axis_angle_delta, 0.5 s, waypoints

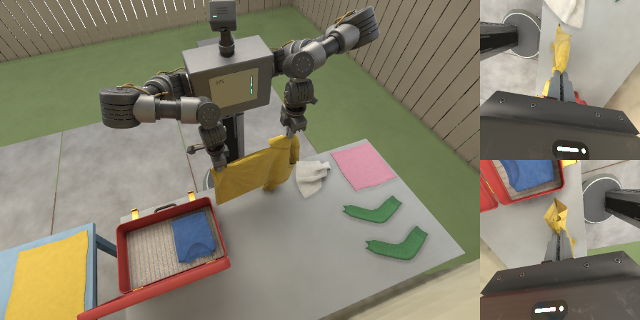R 431 -169 358, 1 0 -100, -100 0 -1, 3. L 429 126 438, 0 0 -100, 100 0 0, 3. Base. Camera 948 -234 1146, -55 16 -82, 32 95 -3

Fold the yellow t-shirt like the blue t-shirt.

right position: 4.0 0.0 -3.6; rotation: 0.01 -1.00 0.00 3.0; gripper: 0.0
left position: 4.0 0.1 -3.6; rotation: 0.09 -1.00 -0.01 2.6; gripper: 0.0
base: 0.0 0.0 0.0
